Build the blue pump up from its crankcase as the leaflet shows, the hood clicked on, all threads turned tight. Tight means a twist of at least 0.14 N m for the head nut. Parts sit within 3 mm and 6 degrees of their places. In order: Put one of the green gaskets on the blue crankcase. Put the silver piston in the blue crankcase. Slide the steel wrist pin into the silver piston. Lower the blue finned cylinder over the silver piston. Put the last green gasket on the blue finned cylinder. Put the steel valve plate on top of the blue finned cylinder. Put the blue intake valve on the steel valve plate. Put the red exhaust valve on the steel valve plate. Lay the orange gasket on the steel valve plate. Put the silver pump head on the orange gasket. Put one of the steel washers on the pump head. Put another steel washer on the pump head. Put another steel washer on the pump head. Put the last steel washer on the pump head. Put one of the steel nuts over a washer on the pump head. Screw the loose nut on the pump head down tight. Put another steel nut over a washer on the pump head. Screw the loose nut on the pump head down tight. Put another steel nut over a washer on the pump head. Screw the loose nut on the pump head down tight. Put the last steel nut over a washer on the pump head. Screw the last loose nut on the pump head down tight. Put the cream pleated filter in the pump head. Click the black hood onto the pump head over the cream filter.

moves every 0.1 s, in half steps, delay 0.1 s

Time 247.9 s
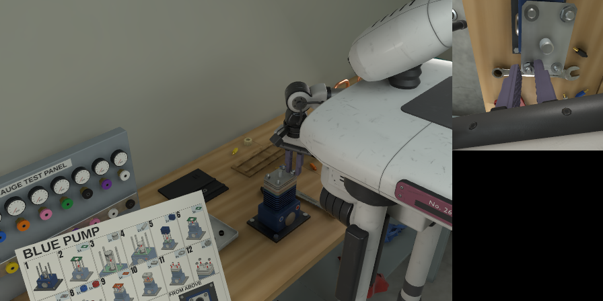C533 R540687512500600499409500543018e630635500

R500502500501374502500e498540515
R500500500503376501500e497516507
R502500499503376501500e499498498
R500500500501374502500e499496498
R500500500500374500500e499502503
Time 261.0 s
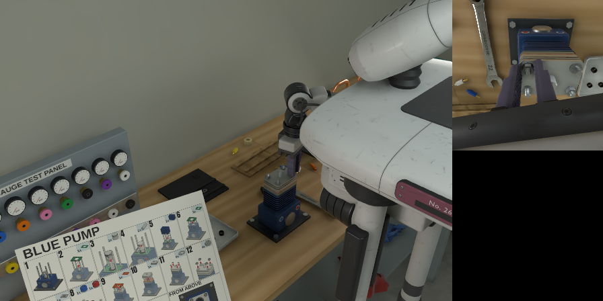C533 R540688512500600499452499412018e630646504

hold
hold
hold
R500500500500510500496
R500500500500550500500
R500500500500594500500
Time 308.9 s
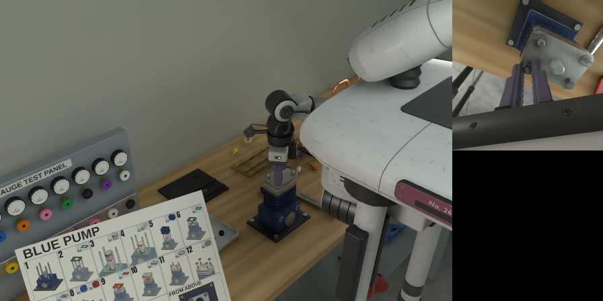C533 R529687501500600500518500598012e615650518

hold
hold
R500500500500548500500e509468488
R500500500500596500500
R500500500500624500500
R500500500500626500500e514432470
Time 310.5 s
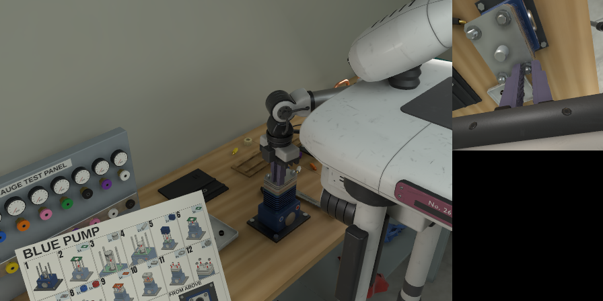C533 R528688501500600500545500411012e619628508

R502500499500626500500e502500499
R502500499497624499500e502500499
R502500499497624499500e502506503
R502500499500626500500e501504502
R502500499500626500500e499498498
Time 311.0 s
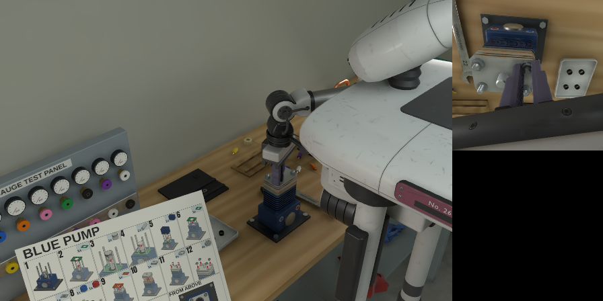C533 R528688501500600500442500419012e619628508

R502500499499626498500e502504503
R502500499497624499500e499506503
R502500499498624501500e502502499
R502500499500626500500e500500500
R502500499499620498510e500484493
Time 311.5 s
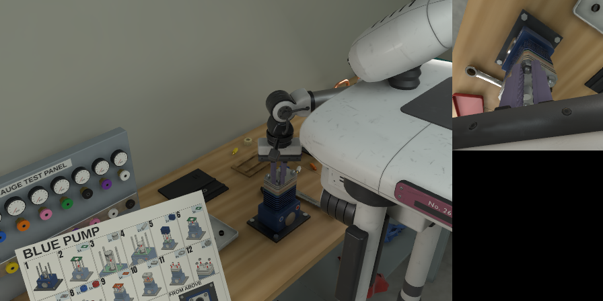C533 R528688501500600500401500513013e619629508

R502500499499580498505
hold
R502500499500508500500
hold
hold
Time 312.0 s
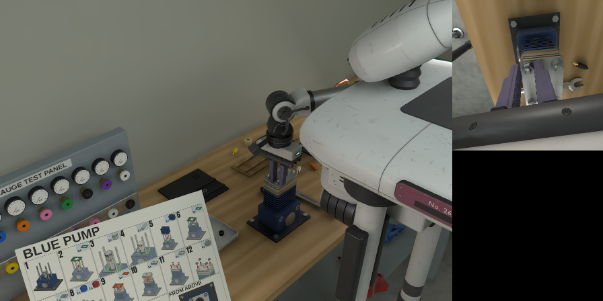C533 R529688501500600500424500565019e619626507

R500500500500492500500
R500500500500460500500
R500500500500424500500
R498502501500404500500e497560533
R498500501500400500500
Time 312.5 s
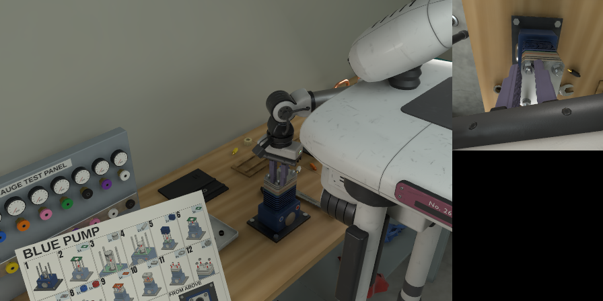C533 R529688500500600500410500544019e619630509

R500500500500400500500
R500500500502408499490
R500500500500440500500
R500500500500474500500
R500500500
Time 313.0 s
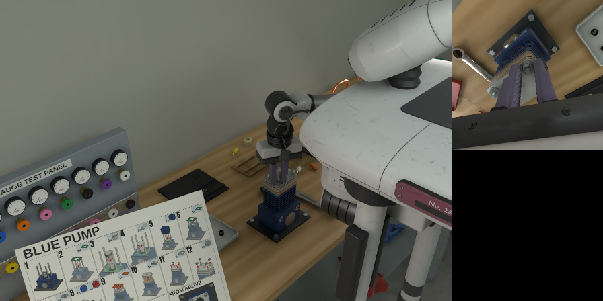C533 R529688501500600500405500469019e617642515

hold
hold
hold
hold
R500500500500508500500
R500500500500540500500
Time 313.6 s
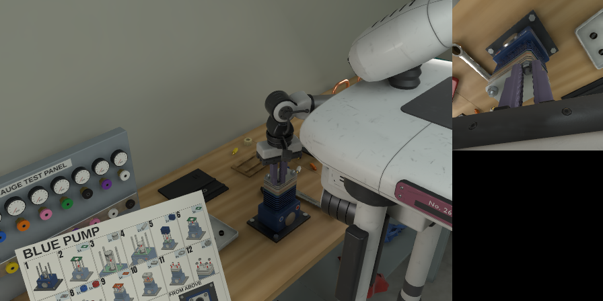C533 R529688501500600500406500466014e617642515

R500500500500574500500e508468486
R500500500500584500500
R502500499500574500500
R501500502500566500500
R501500502500562500500
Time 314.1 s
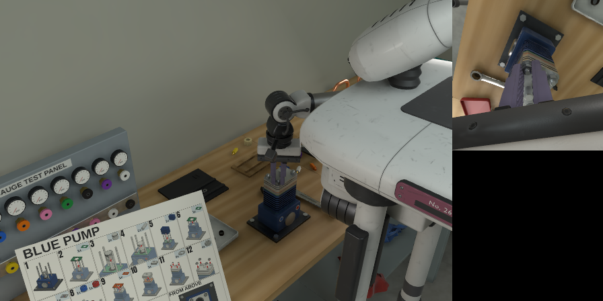C533 R528688500500600500401500517013e618635512

R503500501500542500500
R502500499500520500500
hold
hold
R502500499500500500510
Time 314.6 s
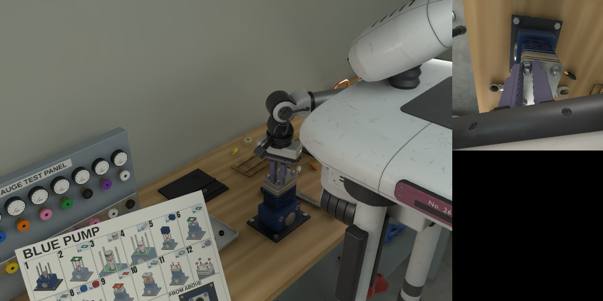C533 R528688501500600500411500545014e619630509

R502500499500500500505
hold
hold
hold
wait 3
R500488500
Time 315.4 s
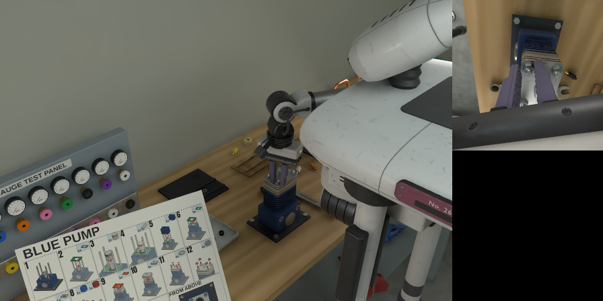C533 R529688500500600500411500546019e619630509

R499472503500498500500
R496450505500492500500
R488436512499484498500
R467434527499472498500
R447448544500464500500
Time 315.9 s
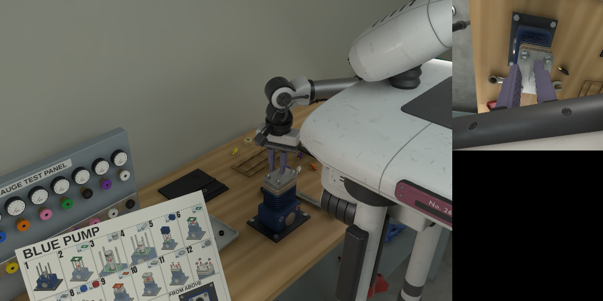C533 R527677502500600500408500539019e618627509

R430484558500460500500e429510556
R423520562500460500500e423526562
R424548559500458500500
R428560559501458502503
R431570556501458502500
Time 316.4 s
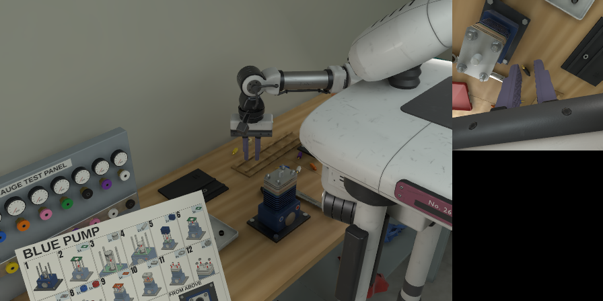C533 R509678516500600499400500504019e601630522

R432574554501460502500
R434576553502460499500
R434576553503460501500
R434576553501458502500
R435576552501458502500
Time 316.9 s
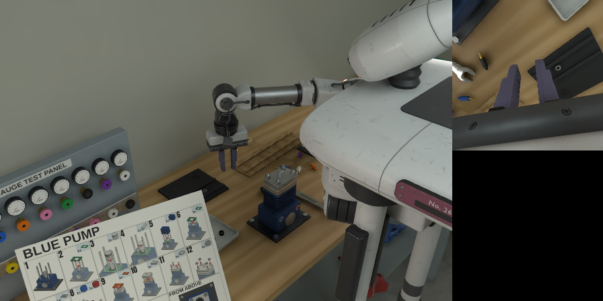C533 R492696530501600500405500469022e584641531

R437574553501458502500
R437574551501460502500
R446568545501464502500
R454560536501470502500
R471546522501480502500
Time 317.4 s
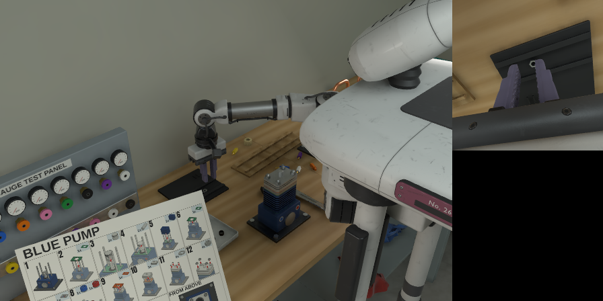C533 R477714542500600499421500439022e569652535

R487532510503490501500
R498518504
hold
R500502500500500500500
hold
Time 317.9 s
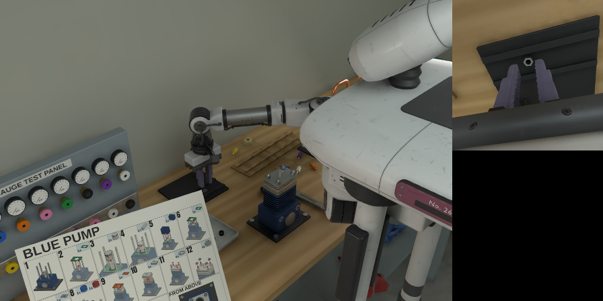C533 R475720544500600500425500434022e565656536

hold
R498508501
R496518505
R496528505
R498532504e498526501
R498528501e500522500
R498522501
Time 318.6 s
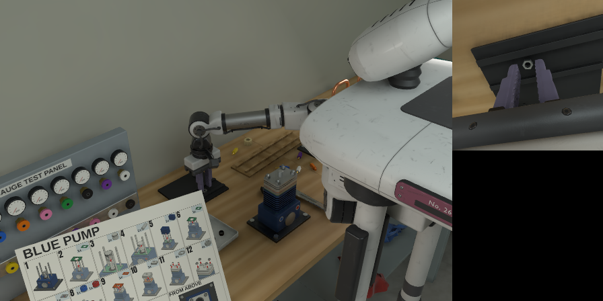C533 R474724545500600500425500434022e564659536

hold
hold
hold
R500500500500500500487
hold
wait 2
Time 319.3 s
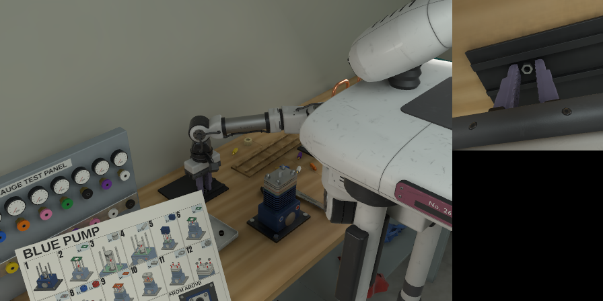C533 R474727545500600500425500434022e564661536

hold
hold
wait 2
R502488499
R504474500500496500500
R514456496500480500500
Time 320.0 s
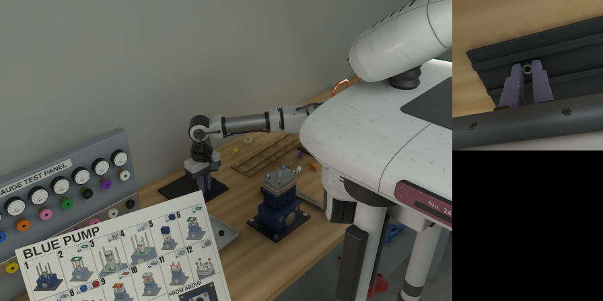C533 R474726545500600500425500434014e564660536

R524444490500462500500
R541438482500446500500
R552438477498436501500
R557440474498432501500
R557440474499432498500
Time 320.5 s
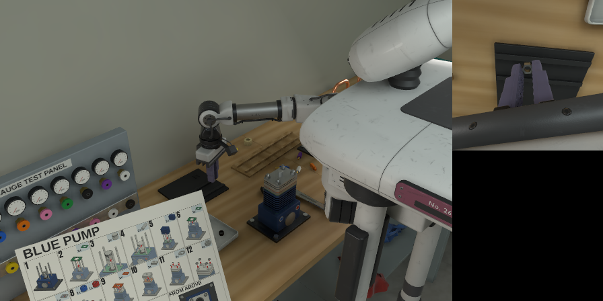C533 R483712541499600500458500409014e572653535

R557440474499432498500
R557440474500430500500e553484486
R558440476500430500500e556486484
R558442476500432500500e551486483
R557442474499432498500e552488482
